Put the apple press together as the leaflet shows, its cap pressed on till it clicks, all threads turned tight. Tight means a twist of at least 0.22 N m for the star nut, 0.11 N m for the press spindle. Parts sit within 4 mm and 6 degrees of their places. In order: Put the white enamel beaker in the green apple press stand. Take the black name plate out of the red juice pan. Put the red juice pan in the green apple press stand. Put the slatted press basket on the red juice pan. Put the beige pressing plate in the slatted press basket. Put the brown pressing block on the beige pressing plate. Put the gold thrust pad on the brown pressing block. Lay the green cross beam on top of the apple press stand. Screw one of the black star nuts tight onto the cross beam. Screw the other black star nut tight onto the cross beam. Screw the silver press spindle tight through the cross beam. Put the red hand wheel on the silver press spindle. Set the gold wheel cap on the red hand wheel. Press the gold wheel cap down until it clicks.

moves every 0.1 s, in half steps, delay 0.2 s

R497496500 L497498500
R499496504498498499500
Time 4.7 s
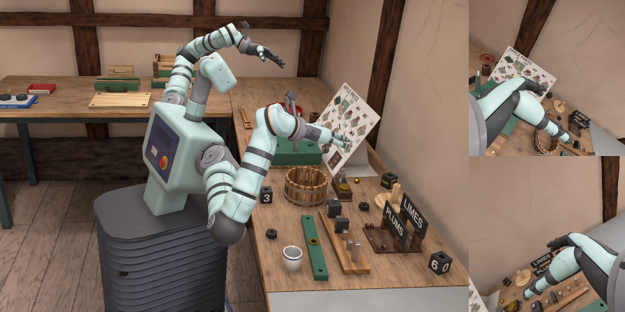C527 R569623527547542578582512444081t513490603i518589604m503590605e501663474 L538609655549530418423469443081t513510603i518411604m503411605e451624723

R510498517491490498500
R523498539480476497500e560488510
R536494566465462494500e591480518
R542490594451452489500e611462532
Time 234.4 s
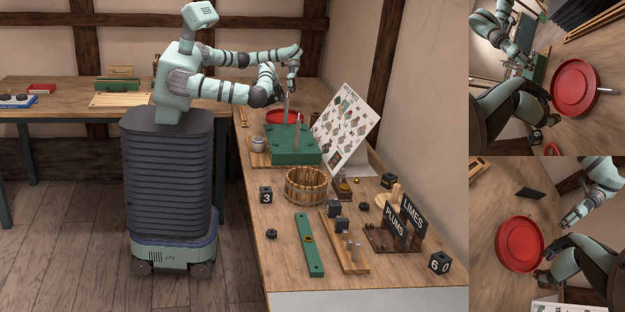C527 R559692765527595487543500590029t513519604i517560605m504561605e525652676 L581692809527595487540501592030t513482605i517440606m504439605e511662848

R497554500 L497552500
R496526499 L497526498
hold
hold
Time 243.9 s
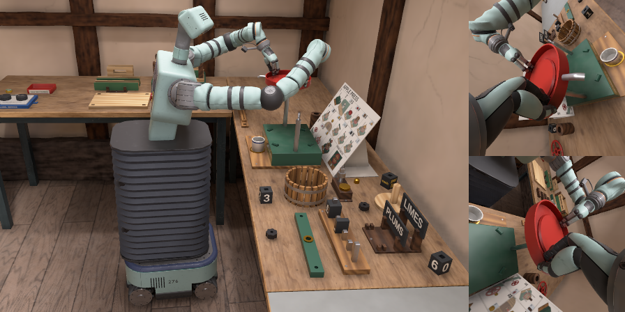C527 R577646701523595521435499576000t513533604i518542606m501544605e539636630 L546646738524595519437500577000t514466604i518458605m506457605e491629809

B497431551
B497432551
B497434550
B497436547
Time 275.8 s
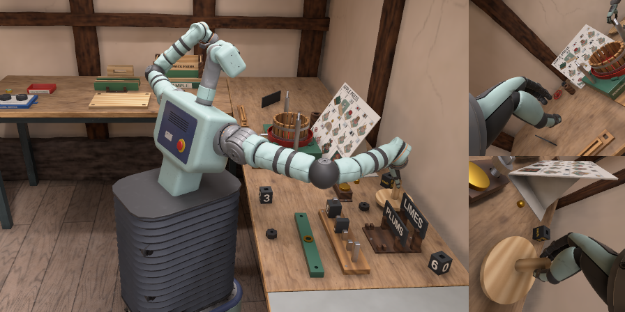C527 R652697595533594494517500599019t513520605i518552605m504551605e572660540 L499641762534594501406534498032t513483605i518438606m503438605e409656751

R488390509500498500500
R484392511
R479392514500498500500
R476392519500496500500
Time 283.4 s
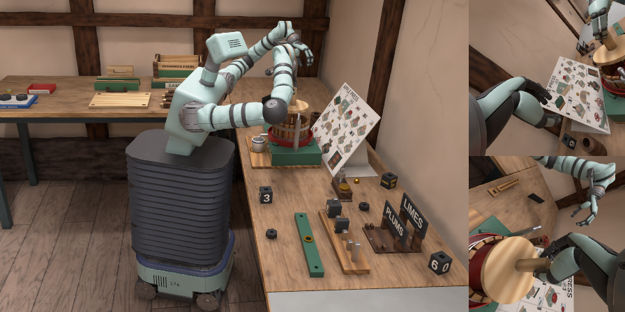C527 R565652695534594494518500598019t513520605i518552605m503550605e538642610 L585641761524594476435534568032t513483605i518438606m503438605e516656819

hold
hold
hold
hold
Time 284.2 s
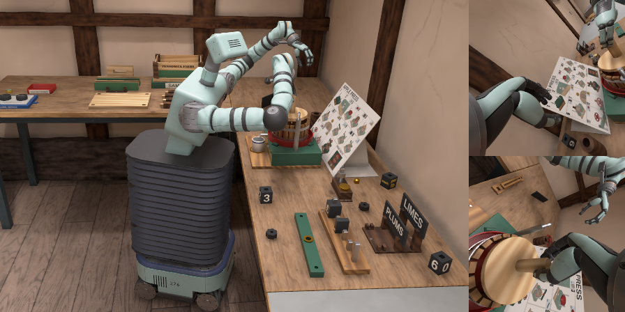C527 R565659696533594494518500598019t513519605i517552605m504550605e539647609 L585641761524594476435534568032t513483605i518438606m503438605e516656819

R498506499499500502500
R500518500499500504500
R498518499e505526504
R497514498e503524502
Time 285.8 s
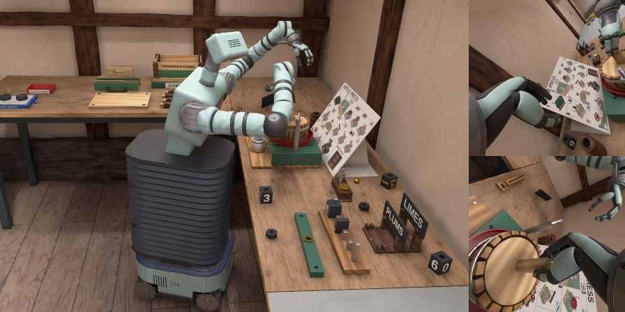C527 R565669696531595494518501598019t513519605i517552605m504550605e539654609 L585641761524594476435534568032t513483605i518438606m503438605e516656819

R496528499
R496528499
R498528499
R498522499
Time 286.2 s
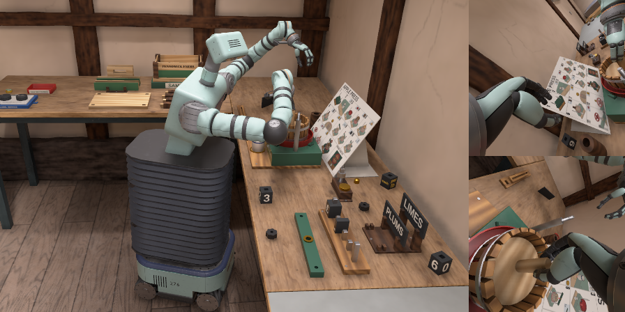C527 R566676696531595494518501598019t513519605i517552605m504550605e539659608 L585641761524594476435534568032t513483605i518438606m503438605e516656819

R497514498
R497506498
hold
hold
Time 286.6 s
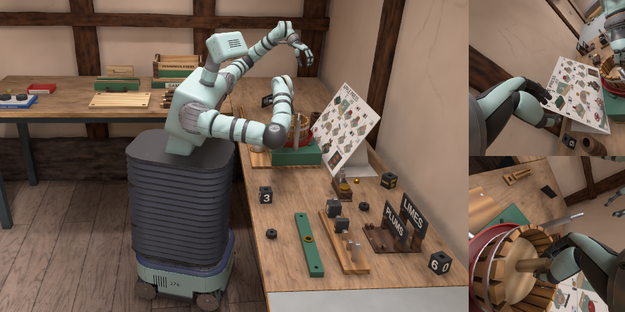C527 R566682696531595494518501598019t512519605i517552605m504550605e539664608 L585641761524594476435534568032t513483605i518438606m503438605e516656819

hold
Rt500511498i500494498m500496498
R498496499t500501500i500499500m500499500
R498494499t500499500i500501500m500501500
R497494498t500499500i500502500m500502500
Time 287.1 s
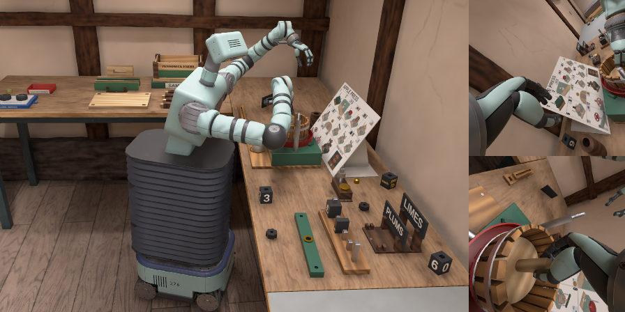C527 R566682696531595494518501598020t512519605i517552605m504550605e539664608 L585641761524594476435534568032t513483605i518438606m503438605e516656819

Rt500499500i500502500m500502500
Rt500498500i500503500m500503500
Rt500493499i500509500m500511500
Rt500492500i500512500m500514500
Rt500496500i500510500
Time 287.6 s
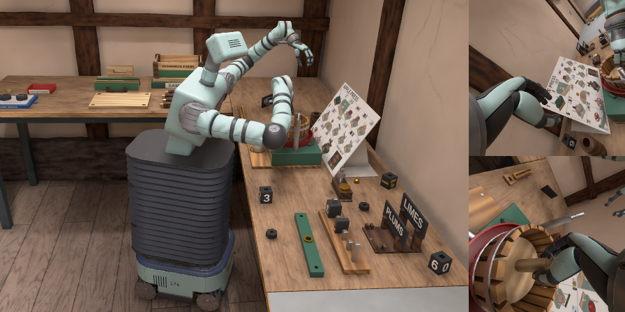C527 R566682696531595494518501598026t512516605i518556605m504554605e539663608 L585641761524594476435534568032t513483605i518438606m503438605e516656819

hold
R498496499
R498482499 Lt500506500i500494500m500494500
R496462499 Lt500512500i500489500m500488500
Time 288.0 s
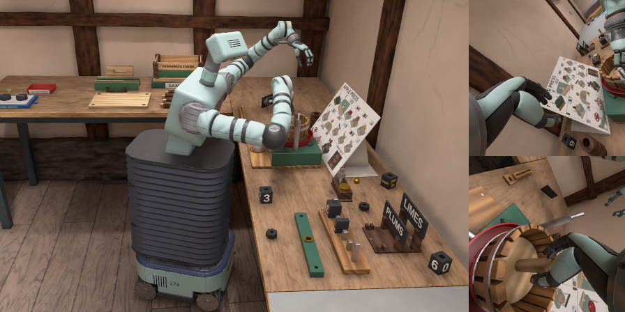C527 R566682696531595494518501598044t512510605i518567605m504567605e539663608 L585641761524594476435534568032t513483605i518438606m503438605e516656819

R496438492 L498500499t500516500i500484500m500484500
R496418482502504501500e498452496 L501504498502498501500t500518500i500483500m500483500
R493416460506510502500 L505514496503494502500m500488500
R487428433508516503500 L512524497506492505500
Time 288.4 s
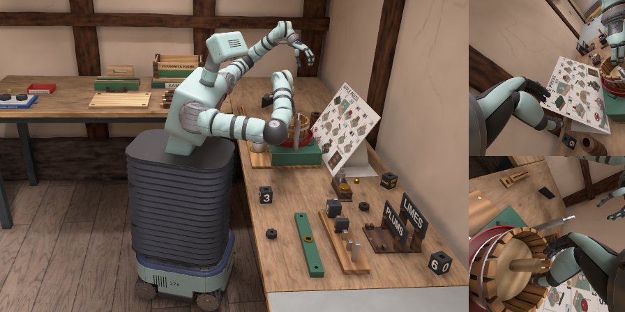C527 R566674695531595494518501598044t512511605i518567605m504567605e539657608 L585641761524594476435534568053t513493605i518428606m503428605e516656819

R486442412509520504500 L518532496507490508500
R484454404511522506500 L518536496507488508500
R485464399511524506500 L520538497507488508500
R484472398511524506500 L521538498507488508500
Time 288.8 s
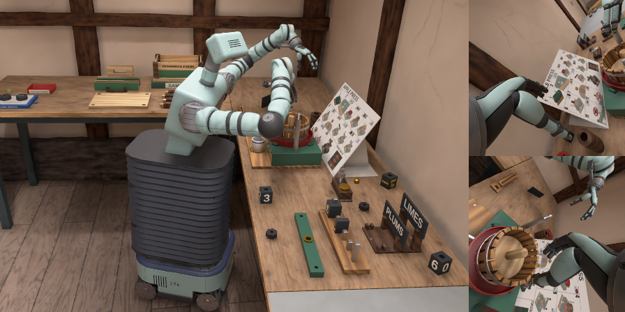C527 R564658682529596496529496596044t512511605i518567605m504567605e533648597 L588647761521596481430528565077t513506605i518416606m503416606e515654819

R484478398511524506500e433508426 L518536499507490508500
R483480395510524503500e427510431 L514530498505492506500
R483482395510524503500e417506434 L510520497505492504500
R483482395512524504500e411506439 L504512498503494502500
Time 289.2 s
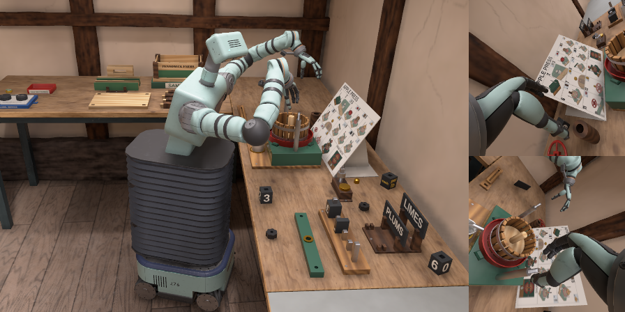C527 R560652658525597500548488587044t512511605i518567605m504567605e515648575 L593657761515598488422520560077t513506605i518416606m503416605e515650819

R483482395512524501500e408508446 L501508498502496501500
R483484395512524501500 L503508500503496502500
R483484395512526501500 L508516499504496505500
R484484394512526501500 L511524498504494505500e503472492
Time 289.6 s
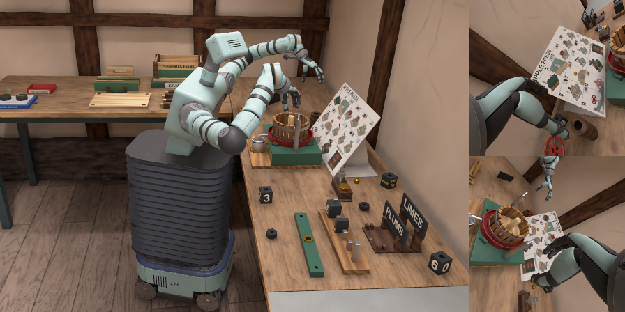C527 R557648635524597505563480575044t512511605i518567605m504567605e494649563 L595661761514599490419517557077t513506605i518416606m503416605e515647818

R483484392513524500500 L514534501505490506500e519504494
R482484397511524498500e412496492 L517544500506488509500e538532493
R482484400510524497500e452532491 L521556498506488509500
R484484398510526497500e480556490 L524564498506488509500
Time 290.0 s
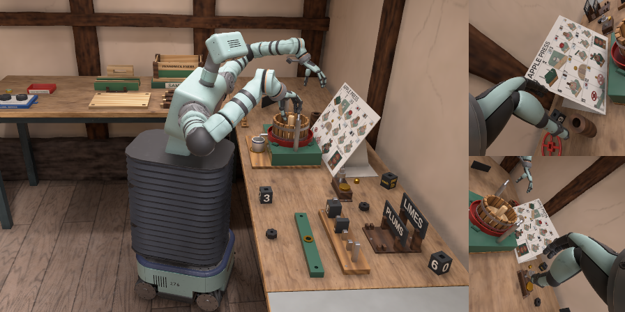C527 R554645614525596510574474562044t512511605i518567605m504567605e474645559 L599666761510599494416512553077t513506605i518416606m503416605e517644817

R484486401510524497500e489556492 L521574498506488509500
R484488411510522497500 L518580499505490506500
R485490439506516499500 L512572501504494505500
R491496471 L503556502
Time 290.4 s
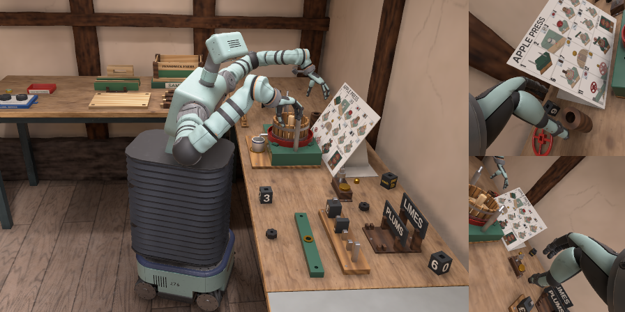C527 R551642593530595513583468546044t512511605i518567605m504567605e467655557 L604681760502600498411503545077t513506605i518416606m503416605e524654815

R497496490500504500500 L499532502500498500500
R498498499500502500500 L499512502
hold
L497496500
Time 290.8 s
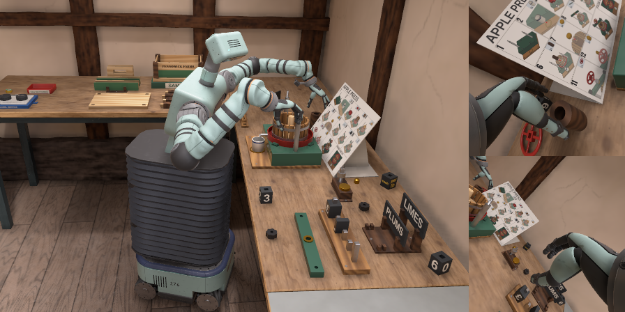C527 R549640584531594514586466538044t512511605i518567605m504567605e466658557 L606694760500600500409500542077t513506605i518416606m503416605e526660815

hold
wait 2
R498498503
hold
hold
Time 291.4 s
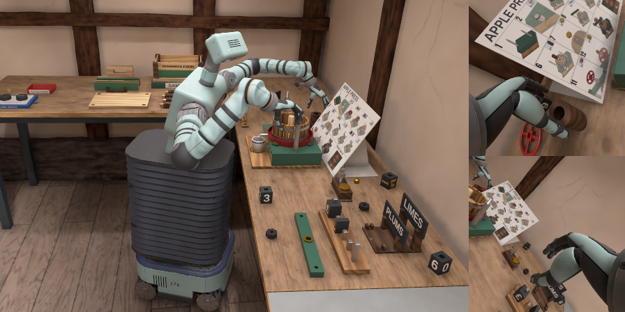C527 R549641584531594514586466538044t512511605i518567605m504567605e466658557 L606694760500600500409500542077t513506605i518416606m503416605e526660815

L500510503
L501524506
R497498500 L501534506
L500538503
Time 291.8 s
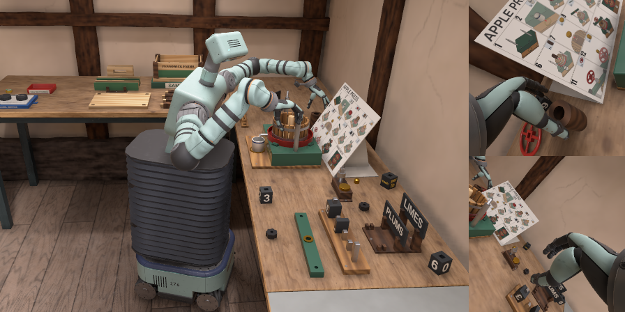C527 R549641584531594514586466538044t512511605i518567605m504567605e466658557 L606695760500600500409500542077t513506605i518416606m503416605e526661815

L499534502
L497524500
L497512500
hold
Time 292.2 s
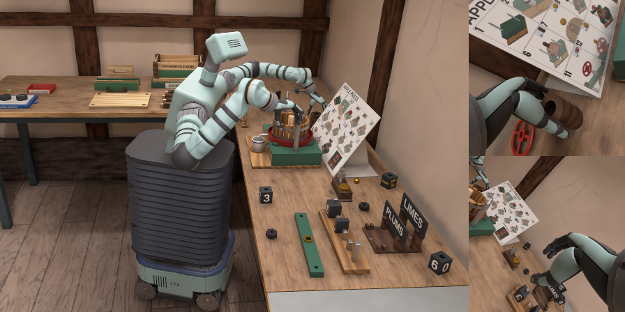C527 R550641584531594514586466538044t512511605i518567605m504567605e466659557 L606704761500600500409500542077t513506605i518416606m503416605e526664815

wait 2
Lt500496500i499504500m500504500
hold
Li500503500m500504500
Lt500497500i500503500m500505500
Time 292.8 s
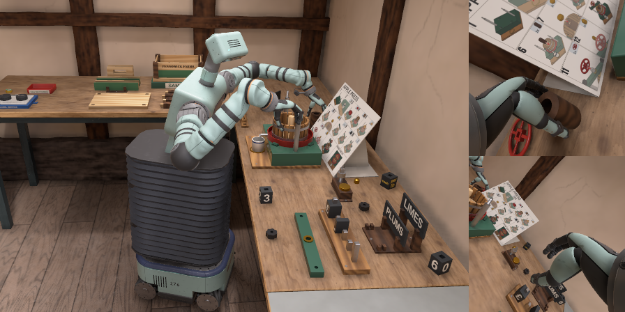C527 R549641584531594514586466538044t512511605i518567605m504567605e466659557 L606706761500600500409500542071t513502605i518419606m503419605e526665815

Lt500497500i500503500m500505500
Lt500497500m500505500
Lt500497500i500503500m500505500
Lt500497500i500503500m500505500
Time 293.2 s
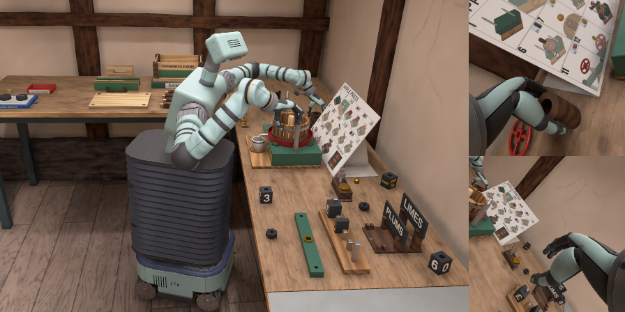C527 R549641584531594514586466538044t512511605i518567605m504567605e466659557 L606706761500600500409500542064t513499605i518422606m503423605e526665815

Lt500497500i500503500m500505500
Lt500497500i500503500m500505500
Lt500497500i500503500m500505500
Lt500497500i500503500m500505500
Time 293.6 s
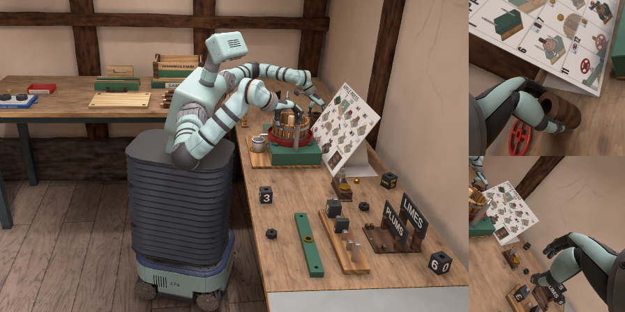C527 R549641584531594514586466538044t512511605i518567605m504567605e466659557 L606706761500600500409500542056t513496605i517426606m503429606e526665815

Lt500500499i500503500m500505500
Lt500502500i500503500m500501500
Li500503500
Li500503499
Li500504500
Lt500501500i500505500
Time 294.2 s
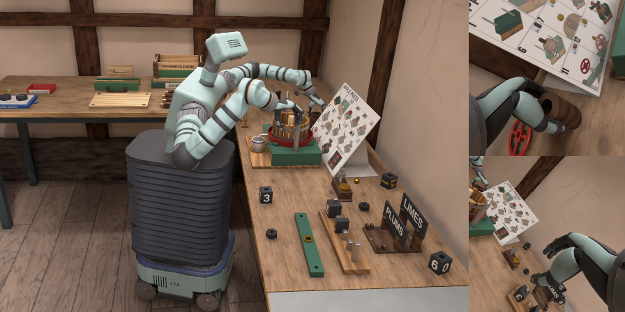C527 R549641584531594514586466538044t512511605i518567605m504567605e466659557 L606706761500600500409500542052t513497605i517432605m503433606e526665815

Li500505500
Lt500499500i500501500m500501500
Lt500491500i500504499m500504499
Lt501482499i500509498m500506498
Lt501478498i500512497m500507498
Li500513498
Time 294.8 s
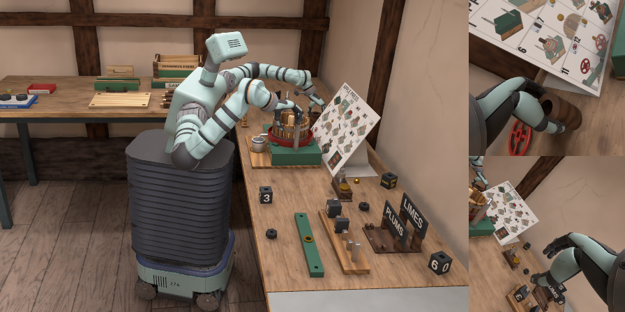C527 R549641584531594514586466538044t512511605i518567605m504567605e466659557 L606706761500600500409500542049t513496605i517435605m503435605e526665815

Lt501479498i500515498m500508499
Li499515497
hold
hold
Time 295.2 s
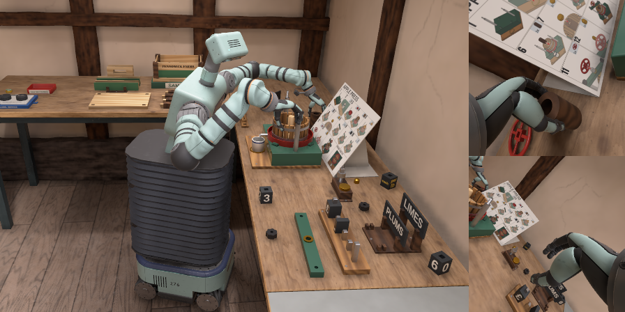C527 R549641584531594514586466538044t512511605i518567605m504567605e466659557 L606706761500600500409500542046t512495605i518436605m503436605e526665815

L499474502
L499448502
L496422499
L495402496
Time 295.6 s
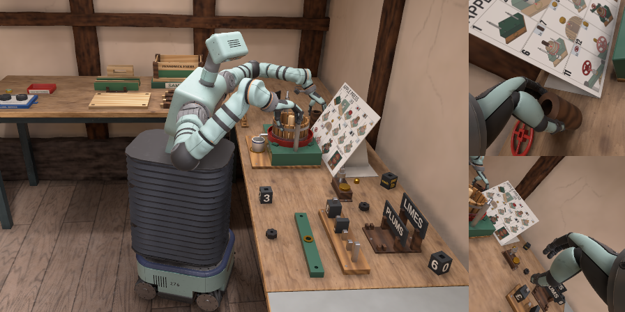C527 R550641585531594514586466538044t512511605i518567605m504567605e466659557 L606702761500600500409500542046t513495605i517436605m503437605e526664815

L492392491500498500500
L489392484500496500500
L483394475500494500500
L476398465500492500500
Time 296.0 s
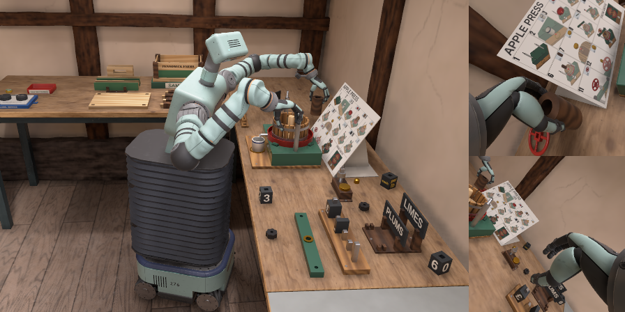C527 R549641584531594514586466538044t512511605i518567605m504567605e466659557 L605678759500600500409500541046t513495605i517436605m503437605e528654813

L469408452500488500500
L461418439500486500500
L454434428500484500500
L449450417500482500500
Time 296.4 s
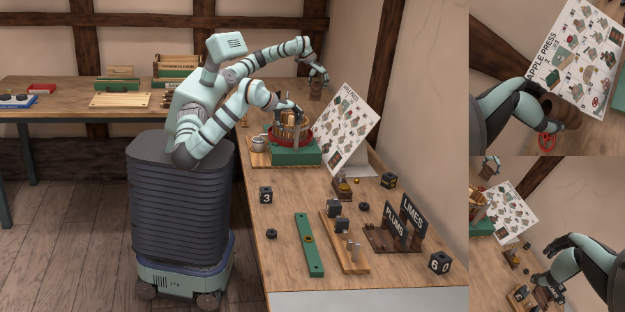C527 R549641585531594514586466538044t512511605i518567605m504567605e466659557 L600661750500600500406500534046t513495605i517436605m503437605e533649810

L446466412498480499500
L444480408498478499500
L442488407499478502500
L441490409499480502500
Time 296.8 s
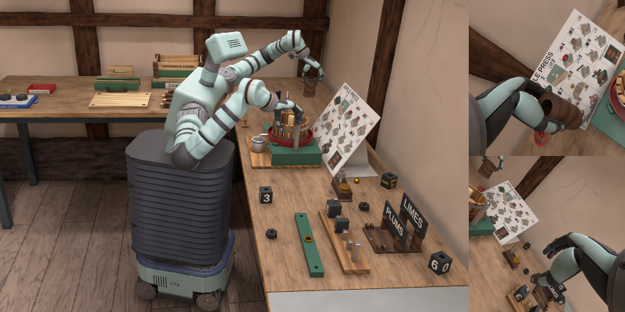C527 R550641584531594514586466538044t512511605i518567605m504567605e466658557 L589652732500600501402500520046t513495605i517436605m503437605e541641801

L441494409497480500500
L442498410498478499500e530448415
L446508412498478499500
L450518420497482500500
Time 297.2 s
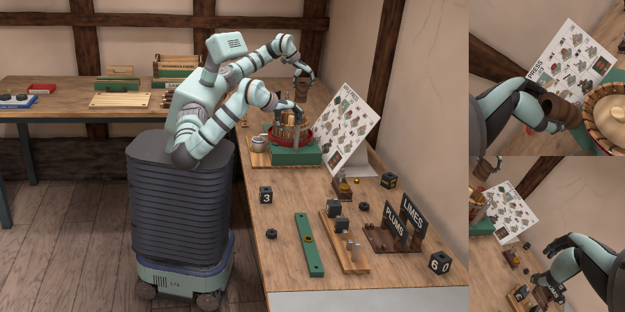C527 R549641584531594514586466538044t512511605i518567605m504567605e466658557 L576651711500600501400500504046t513495605i517436605m503437605e549630786

L463528445497488500500
L480532473497494500500
L492520494499498502500
L498504503
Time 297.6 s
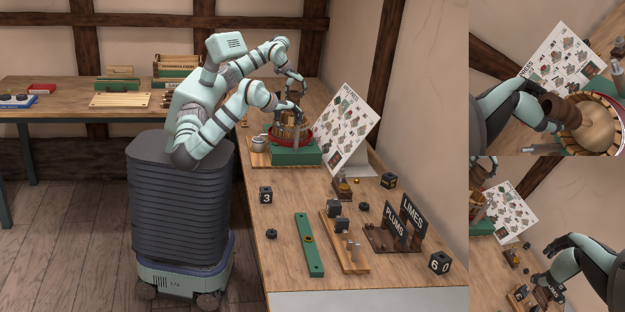C527 R549641584531594514586466538044t512511605i518567605m504567605e466658557 L567656696501600501400501492046t513495605i517436605m503437605e553620769

hold
L497496500
L497498500
L499506502
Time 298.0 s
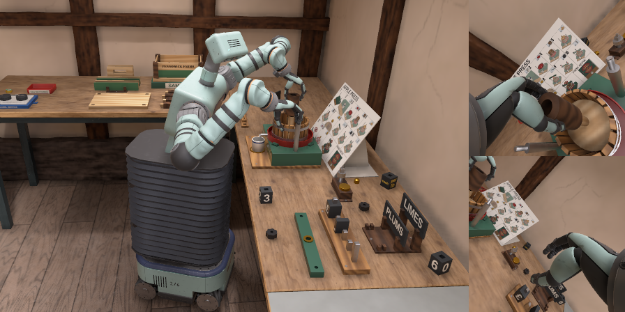C527 R549641584531594514586466538044t512511605i518567605m504567605e466658557 L567658695500600501400500492046t513495605i517436605m503437605e553620767

L499512502
L498514503
L496514502501500498500
L496514502
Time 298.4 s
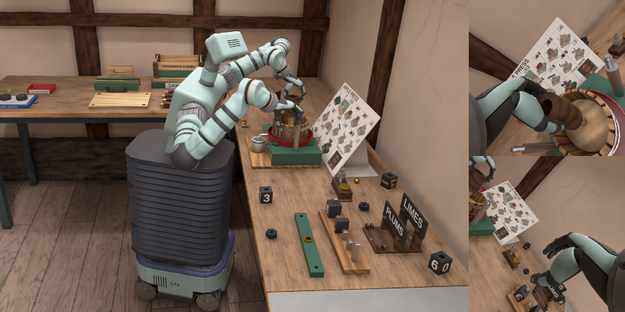C527 R549641584531594514586466538044t512511605i518567605m504567605e466658557 L567661695500600501400500492046t513495605i517436605m503437605e554621767

L499512502
hold
L498500503
Le506510499
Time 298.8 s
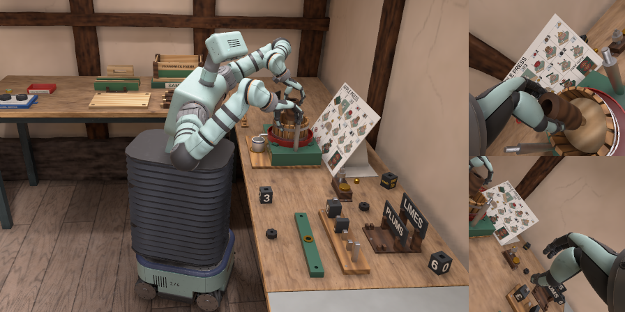C527 R549641584531594514586466538044t512511605i518567605m504567605e466658557 L567664695501600501400501492046t513495605i517436605m503437605e555623766

hold
hold
hold
hold
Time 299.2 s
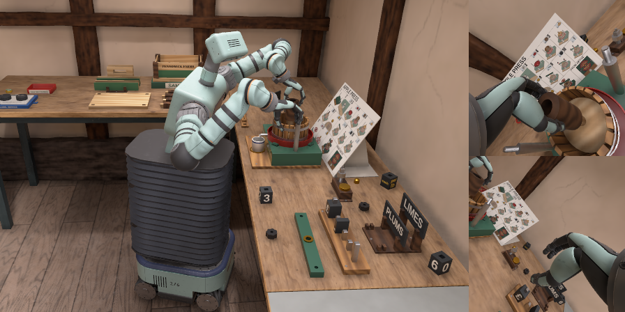C527 R549641584531594514586466538044t512511605i518567605m504567605e466658557 L567664695500600501400501492046t513495605i517436605m503437605e555624766

L498496503
L499496504
hold
L498496503
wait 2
L498514503t501478498m501507498
L498534503
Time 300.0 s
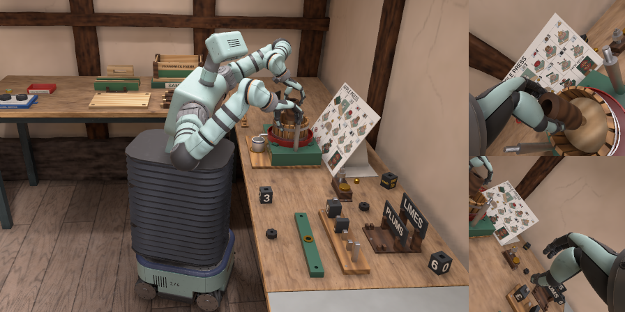C527 R549641584531594514586466538044t512511605i518567605m504567605e466658557 L567664695501600501400501492046t513495605i517436605m503437605e555624767

L499540502
L499540502
L499540502e518536496
L498536503
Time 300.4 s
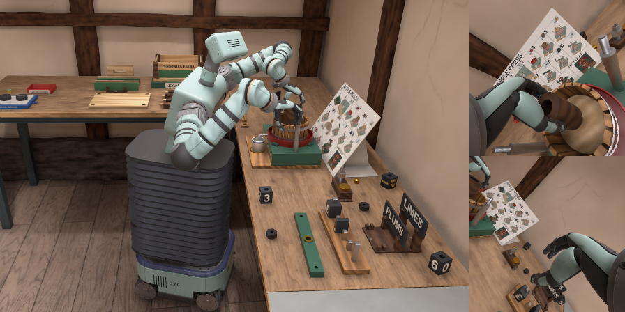C527 R549641584531594514586466538044t512511605i518567605m504567605e466658557 L567672695501600501400501492046t513495605i517436605m503437605e557628766

L498528503
L498516503
L496506502
hold
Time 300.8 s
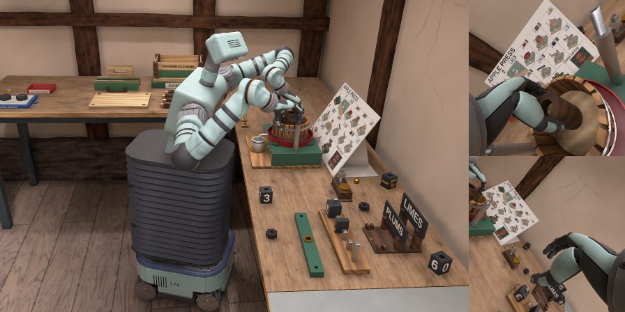C527 R550641584531594514586466538044t512511605i518567605m504567605e466658557 L567680695500600501400501492046t513495605i517436605m503437605e559633766

hold
hold
L499498502t501484499i499511498m501506498
Lt500494500i500504500m500502500
L499496502t500501500i500499500m500499500
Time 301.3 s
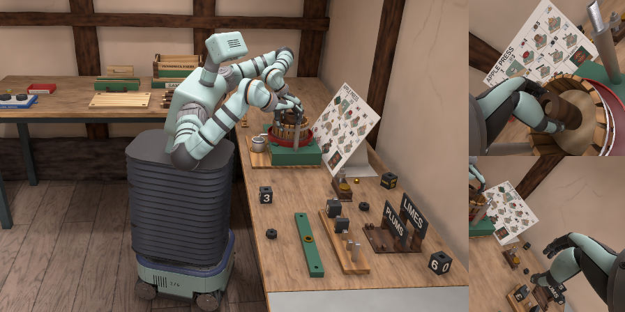C527 R549641584531594514586466538044t512511605i518567605m504567605e466659557 L567680695500600501400501492048t512496604i517436605m503436605e560633766

Lt500501500i500498500m500498500
L498496503t500501500i500498500m500498500
Lt500502500i500498500m500498500
Lt500505500i500493500m500493500
Lt500510500i500486500m500485500
Lt500507500i500487500m500486500
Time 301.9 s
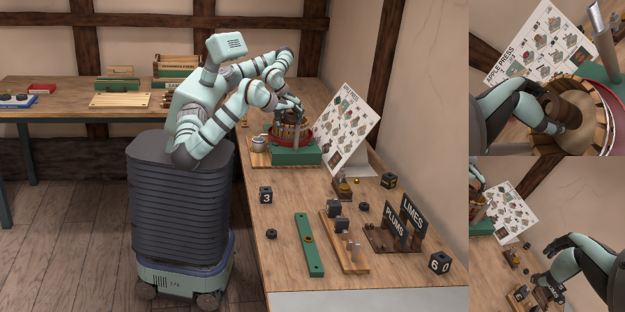C527 R549641584531594514586466538044t512511605i518567605m504567605e466659557 L567680695500600501400501492055t512500604i518432605m503433605e559633766

Lt500502500
Ri500501500m500501500 Lt501497500
Rt500494500i500506500m500506500 L499484502
Rt500493500i500508500m500508500 L499464502t500498500
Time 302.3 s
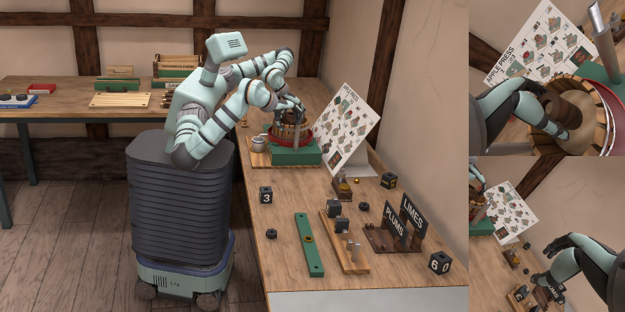C527 R549641584531594514586466538044t512511605i518567605m504567605e466659557 L567680695501600501400501492074t512506605i518419605m503419605e559633766

R499498504 L499440504498500499500
R504502505 L501420508
R520512513498500503500 L510414527501506496500e480478530
R542528521495502506500 L521420548500512493500
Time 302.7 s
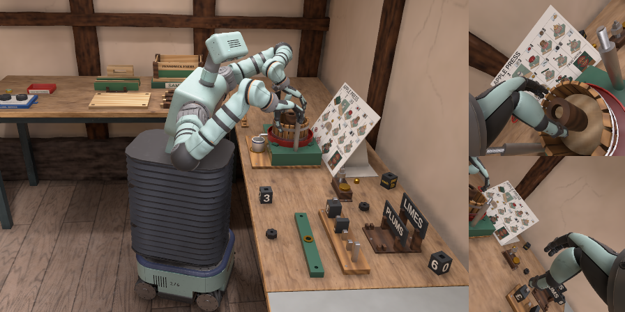C527 R550641584531594514586466538057t512505605i518574605m504575605e466659557 L567670695501600501400501492072t513503605i518419605m503419605e557628767

R560540530496502509500 L530436567500516490500
R571548532496502509500e541470505 L534450578498518489500
R575552530496504509500 L536460582498518489500
R576554532496504509500 L538468580500518487500
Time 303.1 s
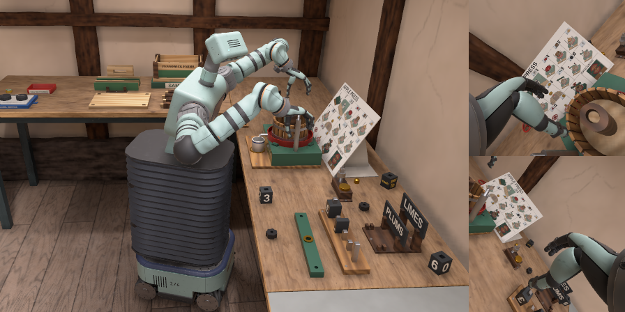C527 R560649589525596511588472538059t512504605i518575605m504575605e468652558 L573655707507600500400507502071t513503605i518419605m503419605e552626778

R577552534494504511500 L538474580500520487500
R575552536494502511500 L536478582500520487500
R575552536494502511500 L536478582498520486500e448540563
R577554534494504511500 L535480581497520488500
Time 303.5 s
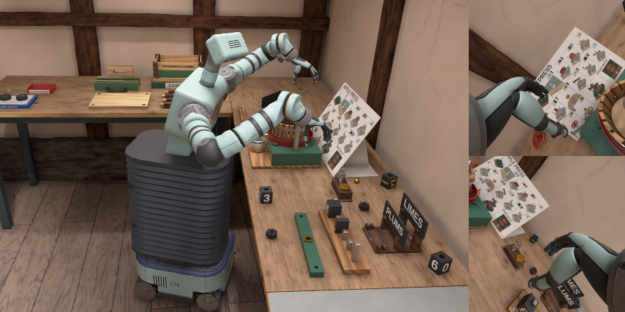C527 R579663596516599507591483537059t512504605i518575605m504575605e491657561 L583648726517599497403517518071t513503605i518419605m503419605e540638800

R575558533496504509500 L534482578497518488500
R571560532496502509500 L534482575497518488500
R566564529496502509500 L532482571497518490500
R564568528494502508500 L530482567497516490500
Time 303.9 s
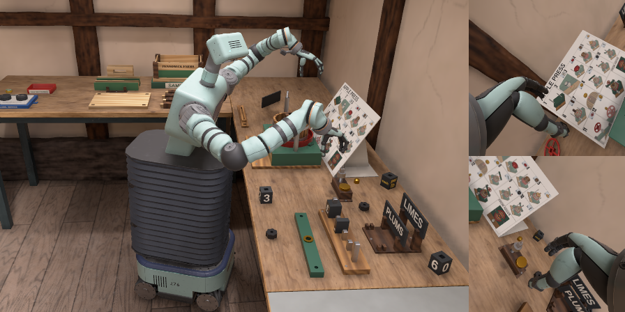C527 R596677603507600503593492535059t512504605i518575605m504575605e508664569 L592644744525596491409526531071t513503605i518419605m503419605e524641812

R555574523495502506500 L525486556497514490500
R543578519496502505500 L520488547496512492500
R528568513498502503500 L512490531498508493500
R514552505 L504492515
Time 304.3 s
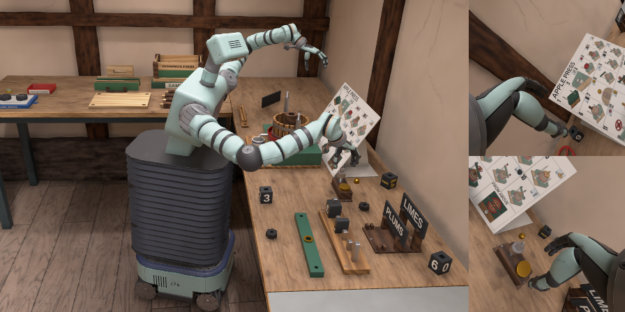C527 R608693608501600500594499534059t512504605i518575605m504575605e519671578 L598641757529594485414533540071t513503605i518419605m503419605e511633815

R504530501 L498496506e504500501
R499510502 Le504500501
hold
hold
